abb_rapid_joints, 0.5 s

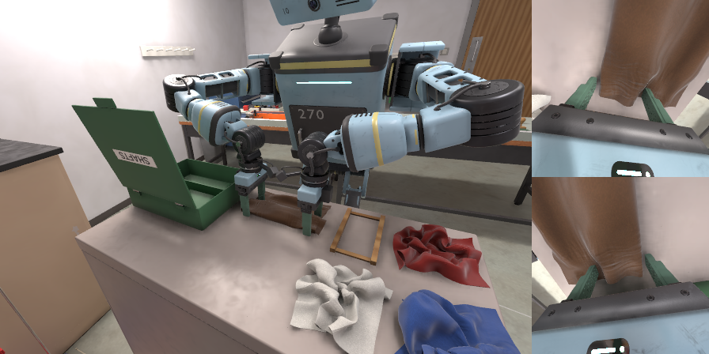R joints 115 33 -112 116 79 -70 -5, 410 -126 15, 1 1 -100, 100 0 1, 83. L joints 111 23 -106 109 79 -74 -3, 419 65 15, 0 0 -100, -100 1 0, 80. Torso joints 416. Base. Camera 946 226 420, -78 -44 -44, -47 88 -5
T_ROB_R: MoveAbsJ [114.9,33.1,-112.2,116.1,78.7,-69.8,-4.8], vmax, fine, tool0;
T_ROB_R: g_MoveTo 82.8;
T_ROB_L: MoveAbsJ [110.7,23.3,-106.4,108.5,79.5,-74.3,-3.2], vmax, fine, tool0;
T_ROB_L: g_MoveTo 80.4;
Set_torso [416.1];
Set_base [0.0,0.0,0.0];

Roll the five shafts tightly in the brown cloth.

T_ROB_R: MoveAbsJ [114.9,33.1,-112.2,116.0,78.8,-69.8,-4.9], vmax, fine, tool0;
T_ROB_R: g_MoveTo 71.8;
T_ROB_L: MoveAbsJ [110.6,23.1,-106.4,108.5,79.5,-74.4,-3.0], vmax, fine, tool0;
T_ROB_L: g_MoveTo 64.2;
